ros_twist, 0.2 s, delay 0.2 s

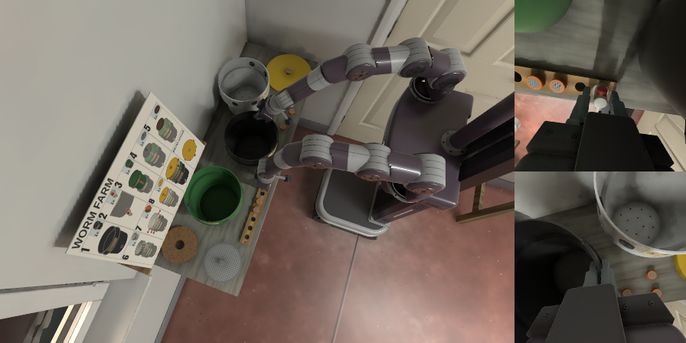R 643 16 161, 49 -1 -87, -4 -100 -1, 9. L 524 261 41, 1 -1 -100, -1 -100 1, 36. Base. Camera 423 595 1310, 12 -28 -95, -94 -33 -2

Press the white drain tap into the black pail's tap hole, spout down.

right_twist: {linear: {x: 0.000, y: 0.000, z: 0.000}, angular: {x: 0.00, y: 0.00, z: 0.00}}
right_gripper: {position: 0.000}
left_twist: {linear: {x: 0.000, y: 0.003, z: -0.001}, angular: {x: 0.00, y: 0.00, z: 0.00}}
left_gripper: {position: 0.000}
cmd_vel: {linear: {x: 0.000, y: 0.000}, angular: {z: 0.00}}
